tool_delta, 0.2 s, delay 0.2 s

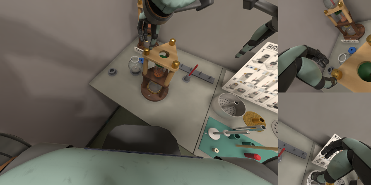R 333 211 249, 0 100 0, 80 0 60, 45, tips 12 11 104, 20 68 105, 6 68 105. L 25 209 291, 0 100 0, 45 0 -89, 35, tips 13 -16 104, 20 -63 105, 5 -63 105. Base. Head 4 55. Camera 1322, -1 90 44, 100 1 0

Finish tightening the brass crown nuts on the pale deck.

R500500500500500500501t500500500i500501500m500500500 L500499531500500500499t500500500i501500500m500500500
